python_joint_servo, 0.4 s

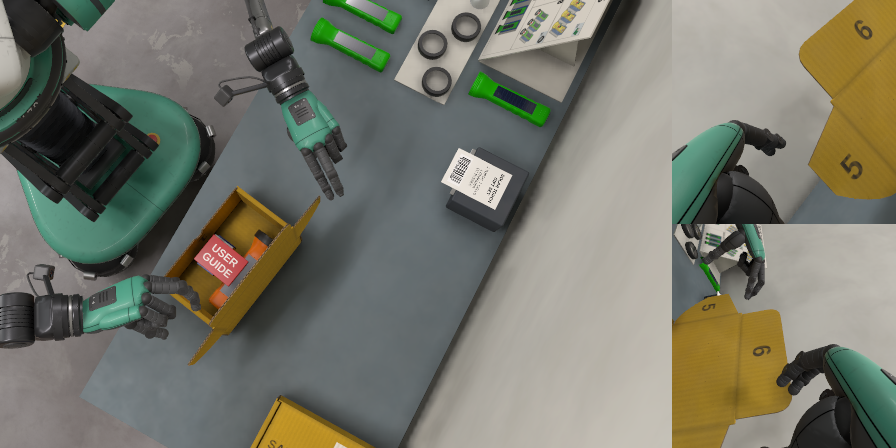R joints 93 53 -52 107 81 -48 -33, 626 -109 295, 73 14 -66, 17 91 38, 60, tips 15 9 124, 24 84 125, 6 84 125, -10 40 66, -21 39 59. L joints 59 61 -28 112 58 -42 14, 648 223 203, 58 -21 -79, -70 36 -62, 96, tips 15 12 123, 24 -105 125, 7 -106 126, -10 -40 66, -21 -39 60. Torso joints 146. Base. Camera 841 7 1339, -10 14 -99, 79 61 0
right.servo_j([1.628, 0.933, -0.902, 1.867, 1.421, -0.836, -0.577])
right.gripper.move(0.060)
right.move_thumb(0.015, 0.009, 0.124)
right.move_index(0.024, 0.084, 0.125)
right.move_middle(0.006, 0.084, 0.125)
right.move_ring(-0.010, 0.040, 0.066)
right.move_little(-0.021, 0.039, 0.059)
left.servo_j([1.031, 1.064, -0.494, 1.948, 1.017, -0.729, 0.236])
left.gripper.move(0.096)
left.move_thumb(0.015, 0.012, 0.123)
left.move_index(0.024, -0.105, 0.125)
left.move_middle(0.007, -0.106, 0.126)
left.move_ring(-0.010, -0.040, 0.066)
left.move_little(-0.021, -0.039, 0.060)
torso.move(0.146)
base.move(0.000, 0.000, 0.000)

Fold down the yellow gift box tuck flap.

right.servo_j([1.689, 0.788, -0.927, 1.747, 1.366, -0.786, -0.881])
right.move_index(0.024, 0.085, 0.125)
left.servo_j([0.945, 0.772, -0.444, 1.884, 0.370, -0.691, 0.573])
left.move_thumb(0.015, 0.012, 0.124)
left.move_index(0.024, -0.105, 0.124)
